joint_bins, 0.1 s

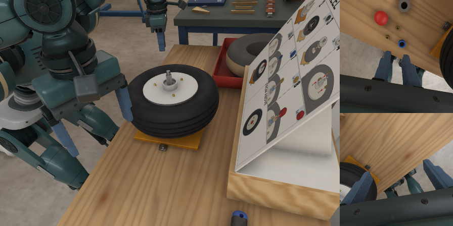R joints 131 53 -114 91 -66 100 -115, 460 -311 255, 1 0 -100, -50 -87 -1, 97. L joints 123 56 -112 121 -72 86 75, 375 221 150, 0 0 -100, 25 -97 0, 22. Torso joints 260. Base. Camera 685 -541 529, -29 70 -65, 95 30 -10

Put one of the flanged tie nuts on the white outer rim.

128 128 128 128 128 128 128 225 122 134 122 133 117 121 131 51 128 128 128 128
